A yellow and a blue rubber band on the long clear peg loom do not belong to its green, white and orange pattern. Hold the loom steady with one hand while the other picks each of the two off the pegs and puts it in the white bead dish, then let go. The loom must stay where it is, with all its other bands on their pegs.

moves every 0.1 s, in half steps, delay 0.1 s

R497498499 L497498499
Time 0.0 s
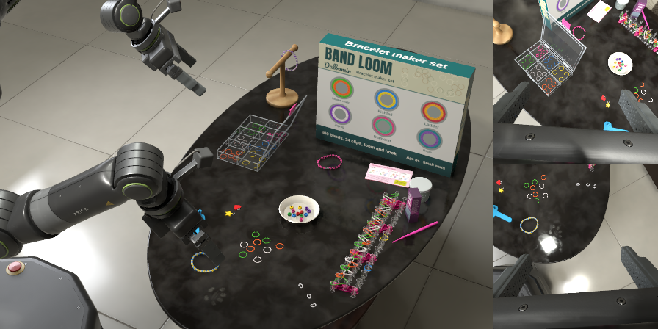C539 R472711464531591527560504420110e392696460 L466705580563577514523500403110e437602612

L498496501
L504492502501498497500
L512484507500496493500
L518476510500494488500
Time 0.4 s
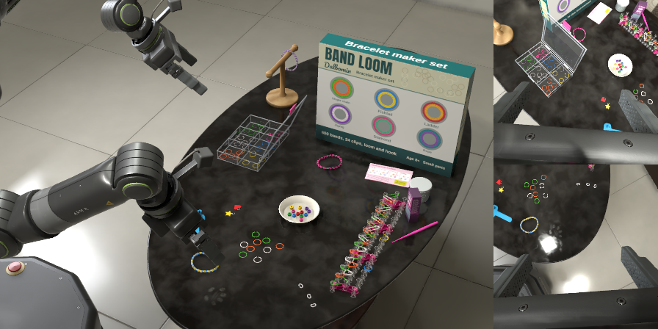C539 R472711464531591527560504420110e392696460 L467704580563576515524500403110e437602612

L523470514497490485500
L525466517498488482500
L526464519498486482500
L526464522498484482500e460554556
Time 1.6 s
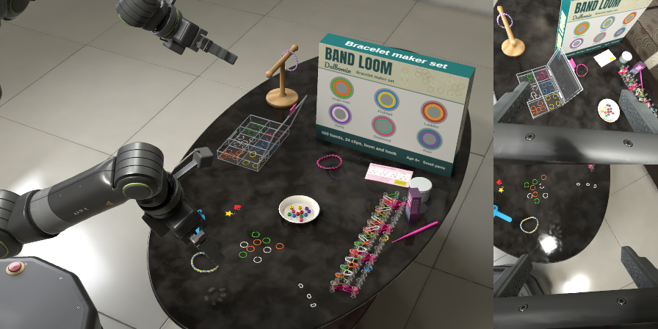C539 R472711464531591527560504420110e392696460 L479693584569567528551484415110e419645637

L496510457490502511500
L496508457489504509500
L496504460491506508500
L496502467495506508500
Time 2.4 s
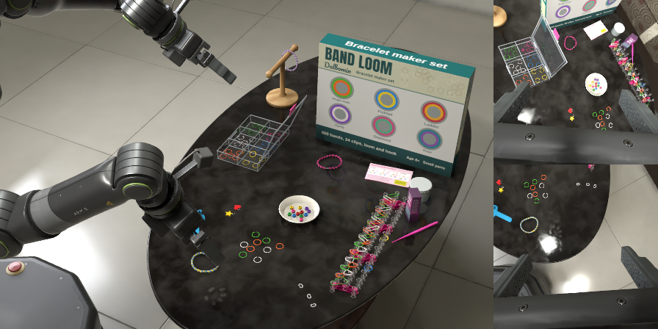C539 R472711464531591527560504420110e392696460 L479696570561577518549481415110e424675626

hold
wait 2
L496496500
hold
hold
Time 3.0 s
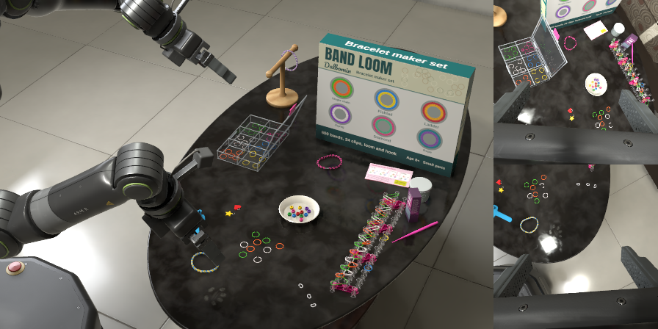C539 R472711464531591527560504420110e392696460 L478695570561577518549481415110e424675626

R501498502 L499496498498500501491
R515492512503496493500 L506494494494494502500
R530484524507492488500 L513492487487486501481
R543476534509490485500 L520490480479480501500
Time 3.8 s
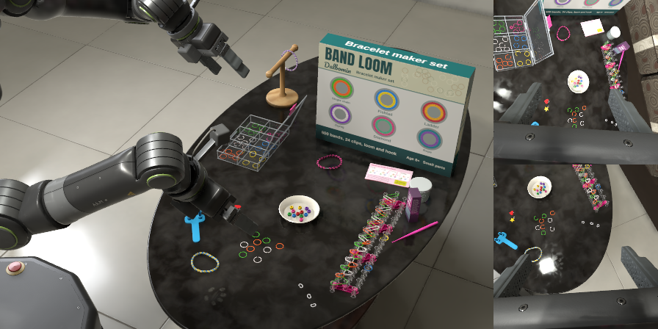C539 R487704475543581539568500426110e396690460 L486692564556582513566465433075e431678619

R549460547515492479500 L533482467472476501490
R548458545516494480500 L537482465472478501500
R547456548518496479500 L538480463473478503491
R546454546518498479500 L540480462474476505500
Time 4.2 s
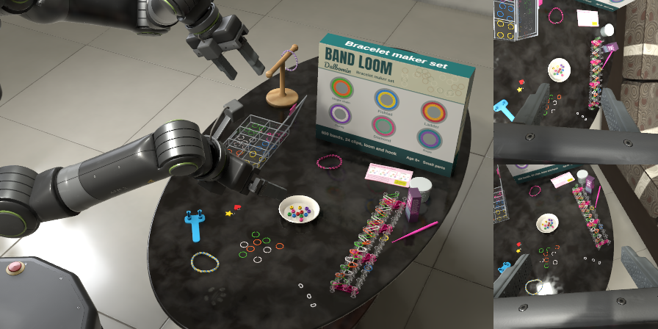C539 R500695487553567552572498430110e402682460 L496688555552585504578454458054e440681607

R544450543518498479500 L541482460474476505491
R543448541518500479500 L541482460474478505500
R544450538519502481500 L542480461474478505490
R542448535520506483500 L543480460474476505500
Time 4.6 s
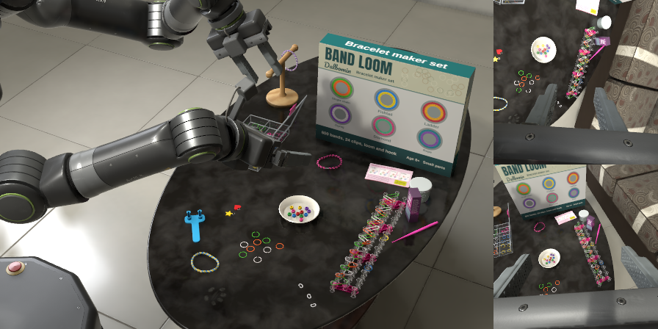C539 R509685496560554559572497430110e404677460 L504685547548587497585452479038e446683598

R539448532520508483500 L544482457475476506491
R539448527520508483500 L545482455475476506500
R536450519517510486500 L546482456475474506491
R525462513514510489500 L546482456477474508500
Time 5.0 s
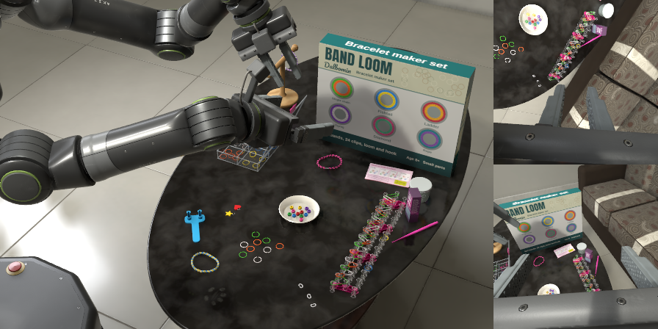C539 R519675502569537562567499426110e408668462 L515682538545589489589455505019e453681586

R514474507509508492500 L546482456479474509500
R504486502 L545482455479472509500
R497492499502502499500 L545482455479472509500
L546484456481472507500
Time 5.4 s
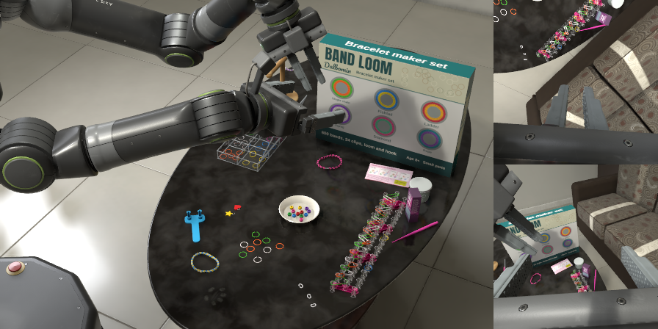C539 R523670504573531561564500423110e410663463 L526678528541590483589465531017e459677573

L544484457482472509500
L542484459482472509500
L542486459484470508500
L542488461484468508500
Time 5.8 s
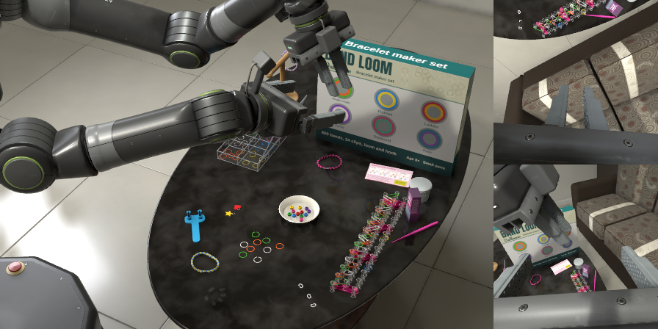C539 R523670504574530560563500423110e410663463 L537676519538590479582478553017e464670560

L540488462485468507500
L538488466487468509500
L534488468488468508500
L531488471488468508500
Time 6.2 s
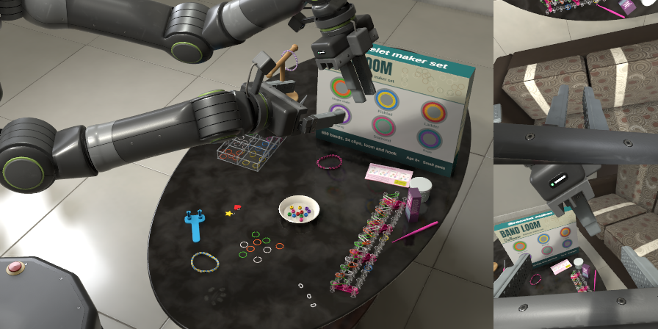C539 R523670504574530560563500423110e410663463 L546674510536591478567491574017e467660549

L526492474490468506500
L517494482493474504500
L509494487495482503500
hold
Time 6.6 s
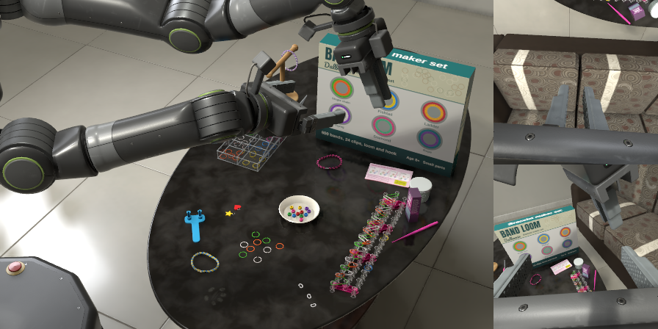C539 R523670504574530560563500423110e410663463 L552673505536591480549500587017e468648540

hold
hold
L496498500
R492498498
R492500498 L494500499
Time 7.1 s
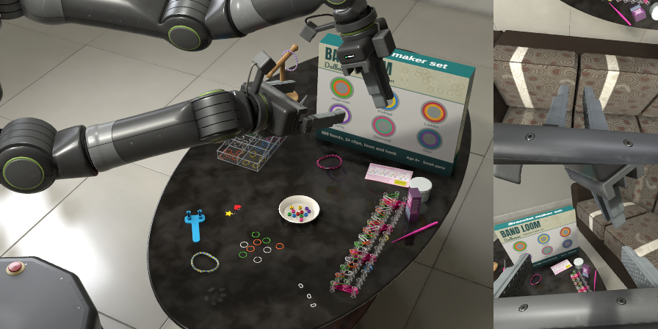C539 R523670504574530560563500423110e410663463 L552673505536591480548500588017e468648540

R493506500e503502498 L496506500e500502496
R493514500e503510498 L496516500e500510496
R493522500e503516498 L496522500e500516496
R493526500e503522498 L494526499e500522496
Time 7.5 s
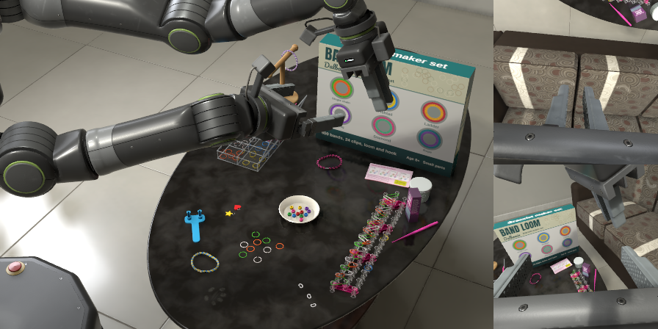C539 R523673504574530560563500423110e410665463 L552675505536591480548500588017e468650540

R493532500e503530498 L494534499e500530496
R493538500e503534498 L496540500e500536496
R494544499e503536498 L496544500e501538497
R494550499e501538497 L496548500e499544498
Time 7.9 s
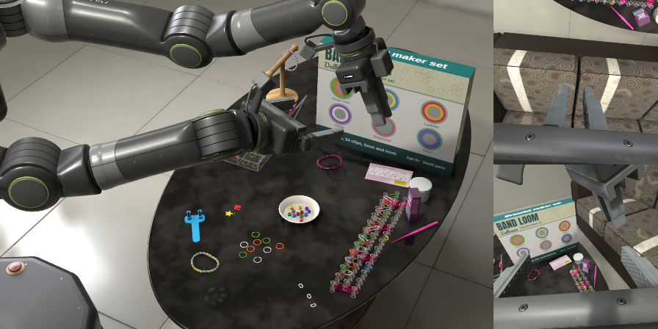C539 R523680504574530560563500423110e410673463 L552683505536591480548500587017e468658540

R492552498e501540497 L496552500e499546498
R492546498e502536499 L496546500e500540496
R493538500e503532498 L494538499e500534496
R493536500e503532498 L494536499e500534496
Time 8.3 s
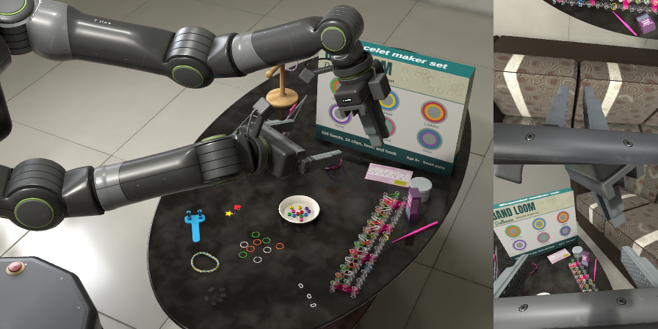C539 R523692504574530561563500423110e409684463 L552694505536591480548500588017e468669540

R493538500e503532498 L496538500e500534496
R494536499e503532498 L496536500e500532496
R494536499e503534498 L496536500e500534496
R493540500e503536498 L496540500e500538496
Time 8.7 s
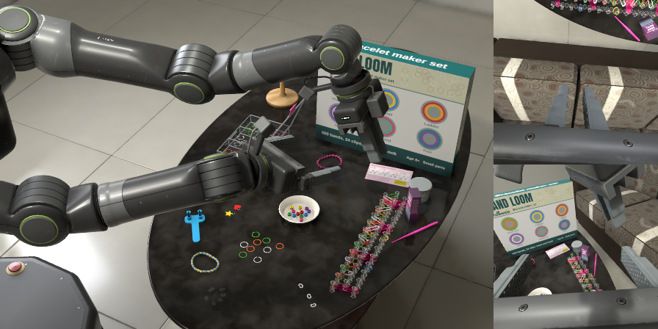C539 R523701504574530561563500423110e410692463 L552703505536591480548500587017e468678540

R493542500e502536499 L496542500e501538497
R493538500e502534499 L496540500e500536496
R493534500e503532498 L496536500e500534496
R494534499e503532498 L496534500e500534496
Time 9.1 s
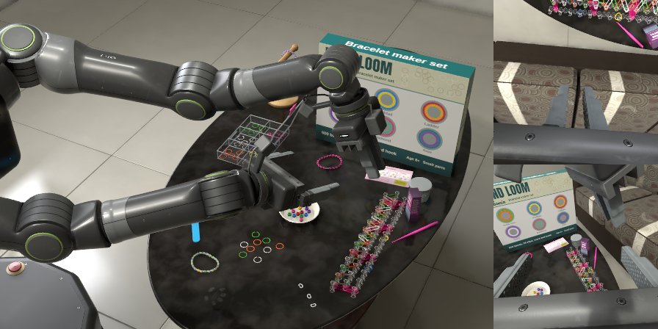C539 R523711504574530560563500423110e409702463 L552713505536591480548500588017e468687540

R494538499e503534498 L496538500e500536496
R494542499e502536499 L496542500e500538496
R494540499e502536499 L496540500e500538496
R493540500e502536499 L494540499e500538496
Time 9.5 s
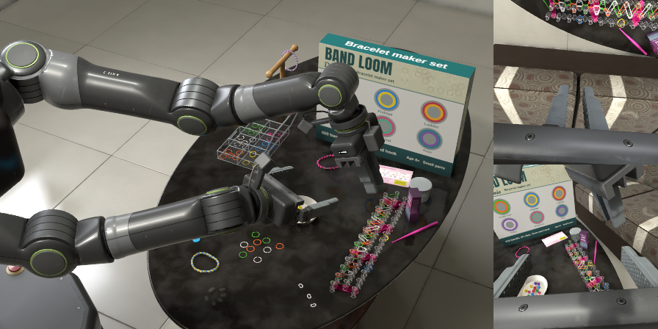C539 R523720504574530560563500423110e410711463 L552722505536591480548500588017e468697540

R493538500e502534499 L496538500e500534496
R494536502e502532499 L496536500e500532496
R496534500e503532498 L496534500e500532496
R494538499e503536498 L497540499e500538496
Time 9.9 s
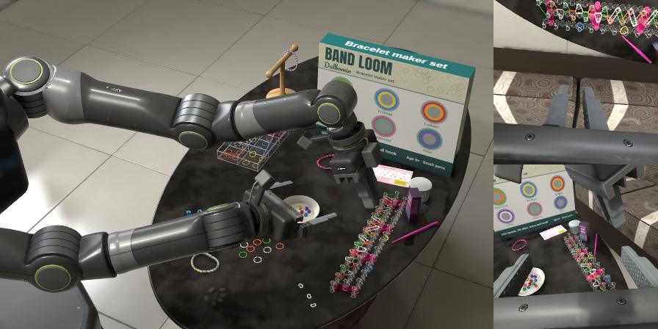C539 R523729504574530560563500423110e410720463 L552731505536591480548500587017e468706540

R494542499e501538497 L497542499e500540496
R494540499e502538499 L496540500e500538496
R494540499e502536499 L496540500e501538497
R494538499e502536499 L496538500e501536497
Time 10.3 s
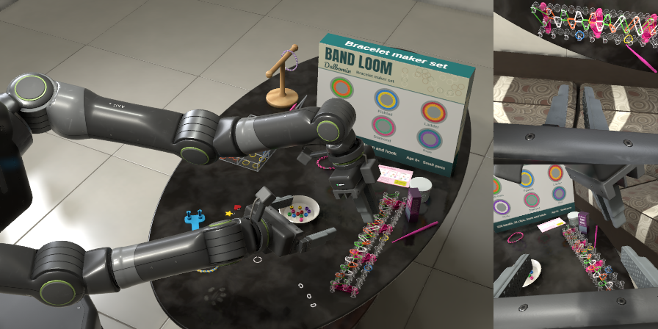C539 R523739504574530560563500423110e410732463 L552742505536591480548500587017e468718540

R494538499e502536499 L497540499e500538496
R496538500e502536499 L497538499e500536496
R496540500e502538499 L496538500e500538496
R494540499e502538499 L496540500e501540497
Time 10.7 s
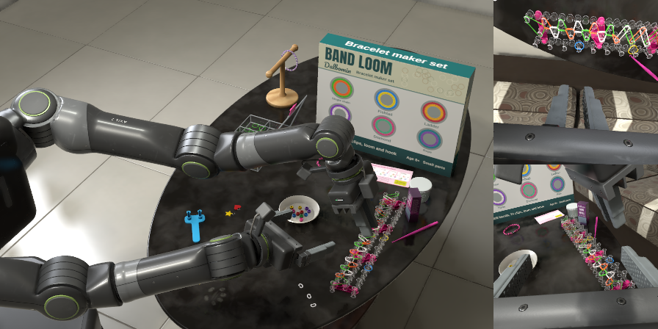C539 R523748504574530560563500423110e410739463 L552750505536591480548500588017e468724540

R494538499e502538499 L497540499e501538497
R494536499e502538499 L497538499e500536496
R496532500e502536499 L496532500e500534496
R496528500e502532499 L496526500e501530497
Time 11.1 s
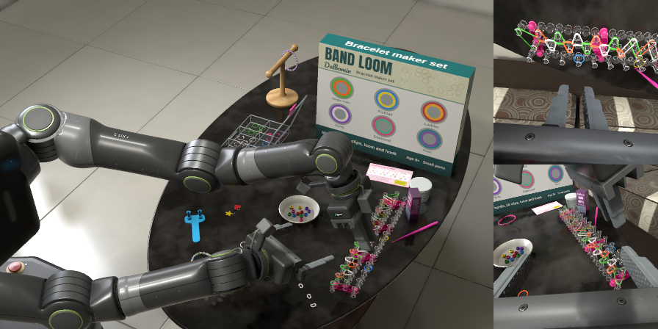C539 R523757504574530560563500423110e410749463 L552759505536591480548500588017e468734540

R494520499e502522499 L497520499e501520497
R494514499e502512499 L497514499e501512497
R496508500e500504500 L496506500
hold
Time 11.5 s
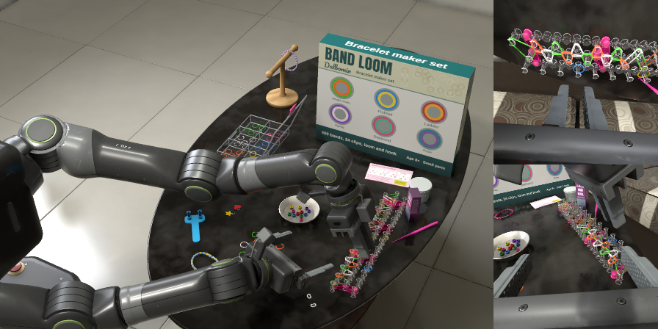C539 R523762504574530560563500423110e410755463 L552764505536591480548500588017e468739540

hold
hold
hold
R497504499 L500504500
R501508502 L503510498
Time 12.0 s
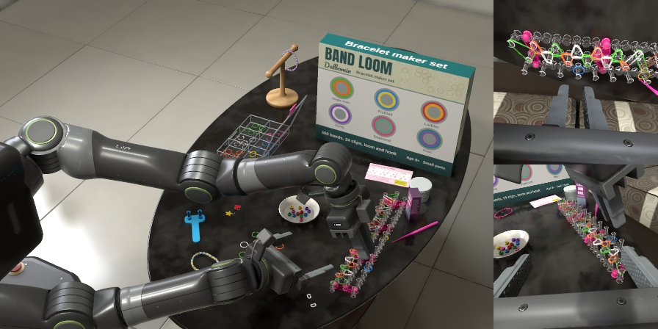C539 R523763504574530560563500423110e410755463 L552765505536591480548500588017e468740540

R504512502 L505516497
R504514502501500497500 L505518497
R504516502 L507518496
R501516502 L506518494
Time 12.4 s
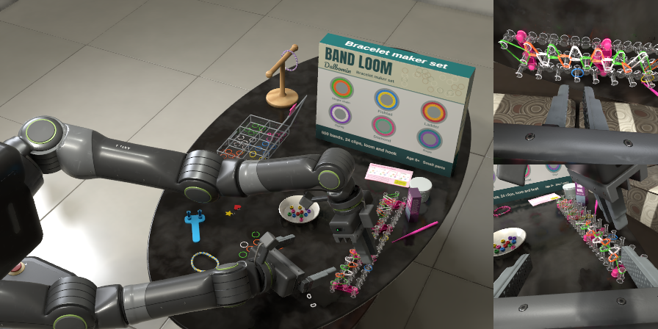C539 R525766505574530561564500423110e411751463 L554768504536591480548500587017e468739539

R497512499 L504518495
R494508499 L503518498
R492504498 L502512499
R492502498 L499506498
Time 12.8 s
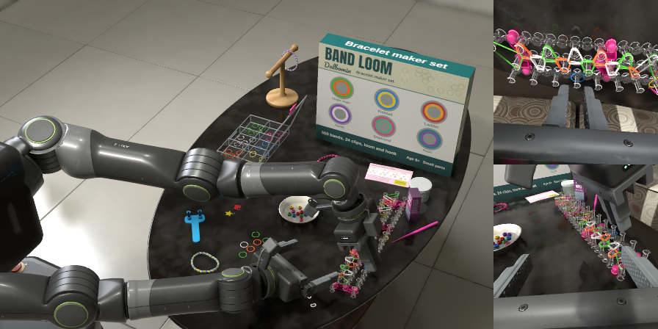C539 R526769505574529561563500423110e412745464 L556773503536591480548500587017e467736536

R493502500 L497502499
hold
R493498500
R492498498e497510499
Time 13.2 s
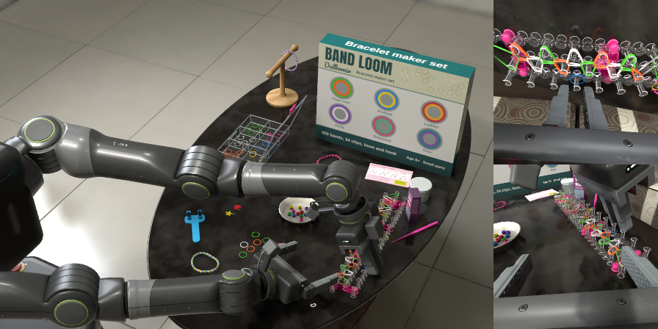C539 R526770505574529561563500423110e412744464 L557774503536591480548500587017e467733535

R492498498
hold
hold
hold
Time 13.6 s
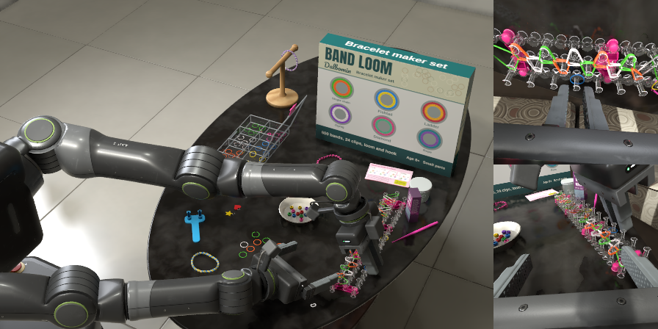C539 R526770505574529561563500423110e412745464 L557774503536591480548500587017e467733535

hold
L491498501
hold
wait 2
R493498500 L493502500
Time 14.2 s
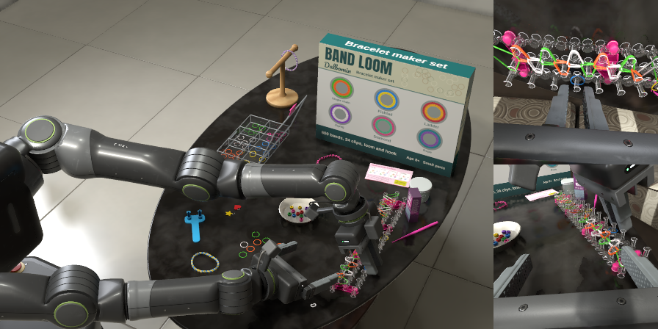C539 R526770505574529561563500423110e412745464 L556774503536591480548500588017e467735536

R493500500 L493506500
L494506502
L494504502
Re497508499
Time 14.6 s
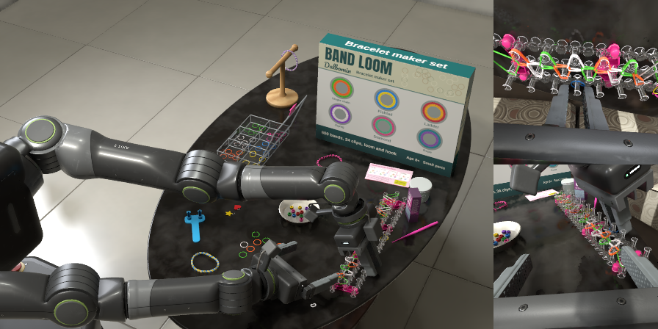C539 R526770505574529561564499423110e412744464 L556776503536591480548500587017e467738536

L494502502
hold
hold
L496498500
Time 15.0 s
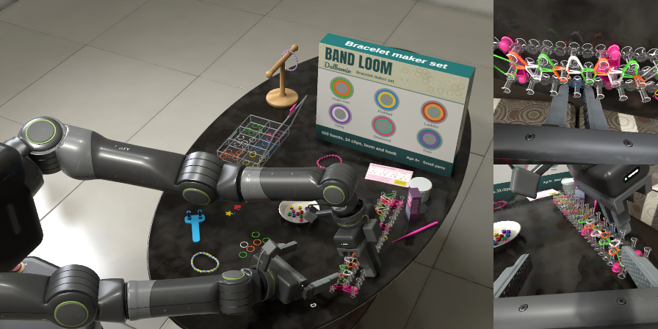C539 R526770505574529561564499423110e412745464 L556776503536591480548500587017e467738537

hold
hold
L496496500
L494494502
L494494502
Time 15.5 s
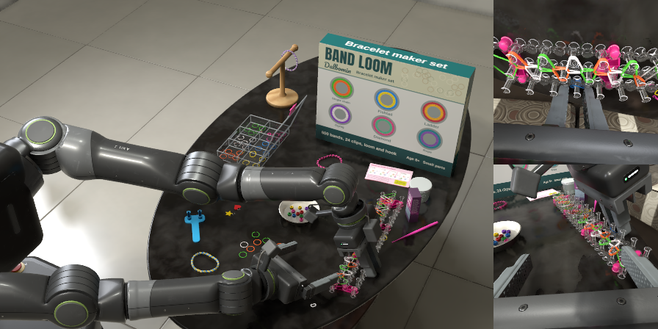C539 R526770505574529561564499423110e412745464 L556776503536591480548500588017e467738537

L494494502
hold
hold
hold
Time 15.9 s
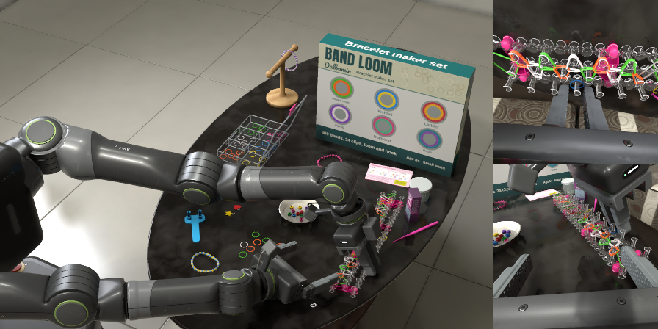C539 R526770505574529561564499423110e412745464 L556776503536591480548500588017e467739537

hold
L496500500
L497500499
L497502499
hold
L496500500
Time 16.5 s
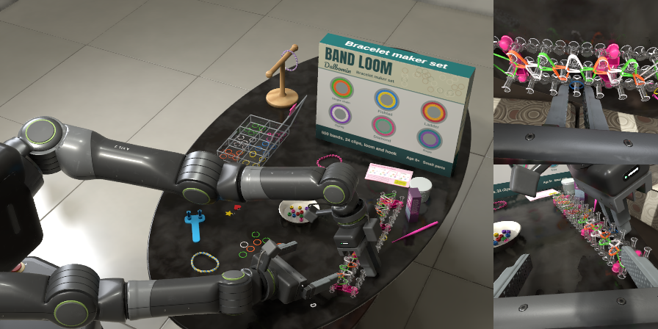C539 R526770505574529561564499423110e412745464 L556776503536591480548500588017e467738537

hold
hold
L496498500500500500497
L496498500500500500496
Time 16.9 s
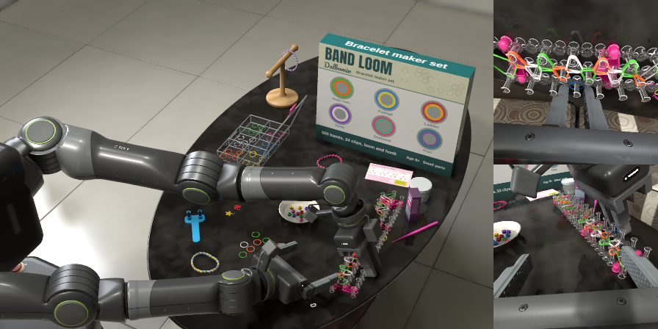C539 R526770505574529561564499423110e412745464 L556776503536591480548500587017e467738537

hold
hold
L494498502500500500497
hold
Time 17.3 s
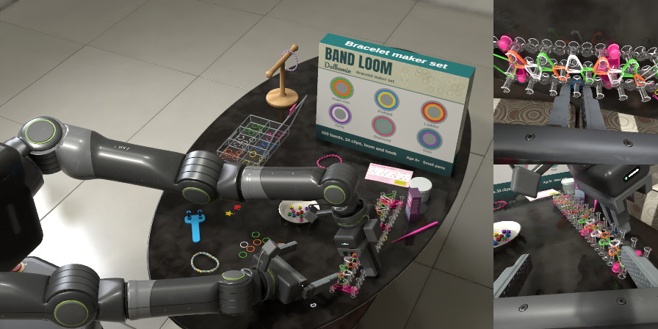C539 R526770505574529561564499423110e412745464 L556776503536591480548500587010e467737536

L496498500
hold
L496496500
L496486500
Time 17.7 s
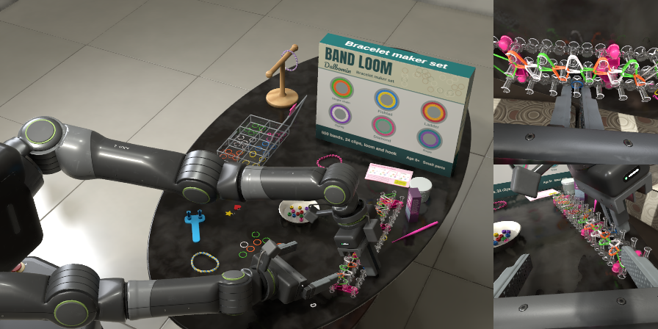C539 R526770505574529561564499423110e412745464 L556776503536591480548500587010e467737536

L497478499
L497482499
hold
hold
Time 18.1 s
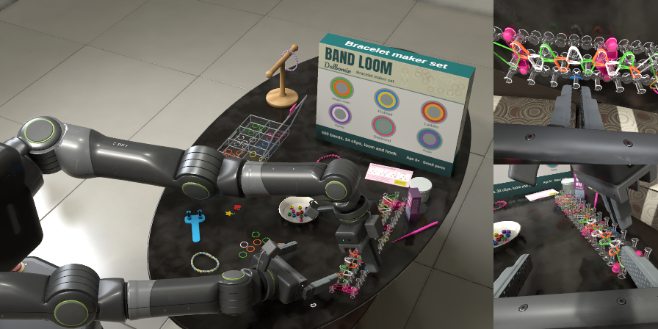C539 R526770505574529561564499423110e412745464 L557773503536591480548500587010e467734536

L494498502499500498497
hold
hold
hold
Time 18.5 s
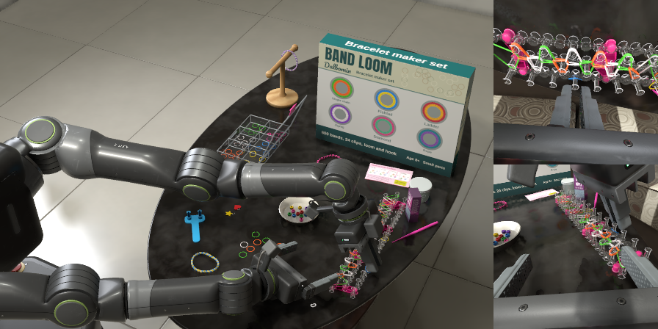C539 R526770505574529561563499423110e412745464 L556774503536591479548501587010e467736536

L494498499
L496498500502500499497
hold
L494496499500500500500
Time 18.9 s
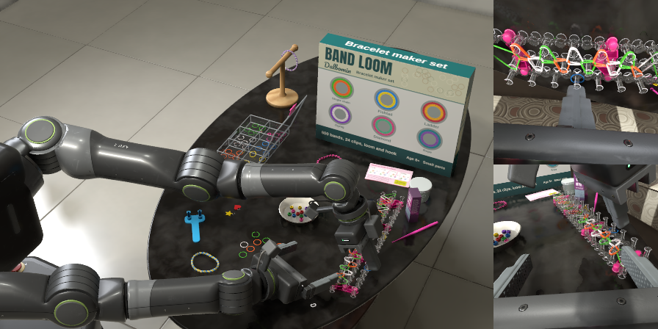C539 R526770505574529561564499423110e412745464 L556774503536591480548500587000e467736536

hold
L496498500
hold
L494498502
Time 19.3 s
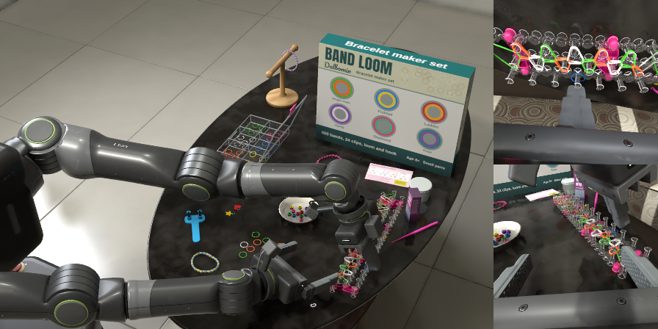C539 R526770505574529561564499423110e412745464 L557774503536591480548500587000e467735536

hold
hold
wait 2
L496498500500500500517
hold
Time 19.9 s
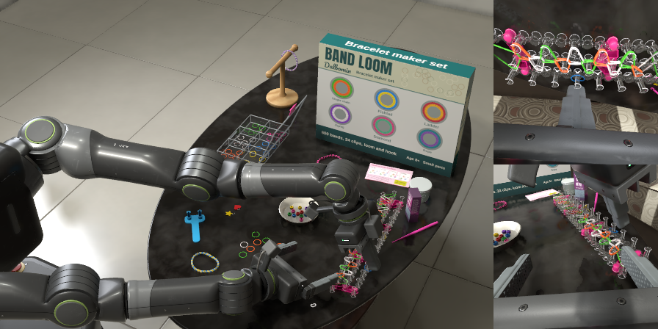C539 R526770505574529561564499423110e412745464 L556774503536591480548500587000e467735536

hold
hold
hold
hold
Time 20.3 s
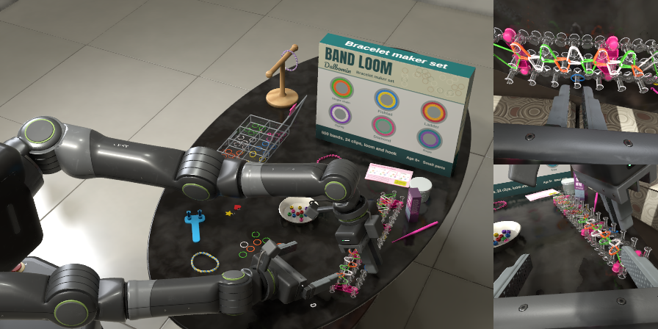C539 R526770505574529561564499423110e412745464 L557774503536591480548500587017e467734536

hold
L496504500501498502500
L496512500502496503500
L494510502
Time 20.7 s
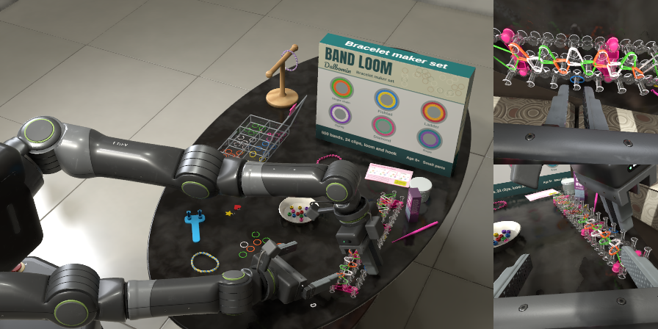C539 R526770505574529561564499423110e412745464 L557775503535591481548500588017e467733535

L494508502
L492504503e499516506
Le501532509
L491500504
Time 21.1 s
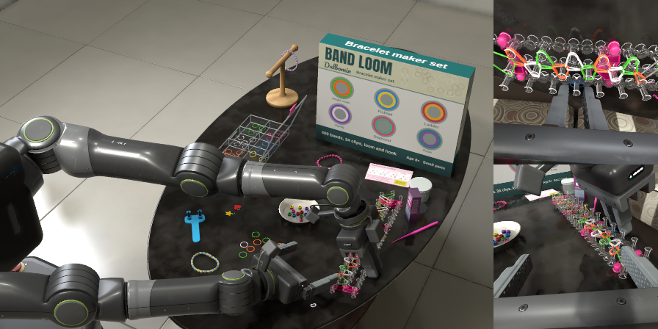C539 R526770505574529561563499423110e412744464 L557777503535592481547500588017e467730534

hold
L492498503
Re497510499
hold
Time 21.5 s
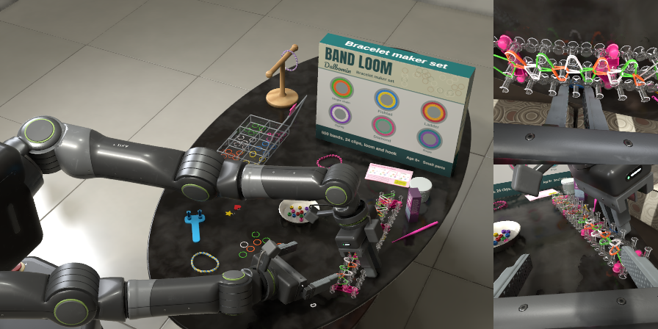C539 R526770505574529561563499423110e412744464 L556777503535592481547500588017e467734535

hold
hold
L493498500
L492498498500500500494
hold
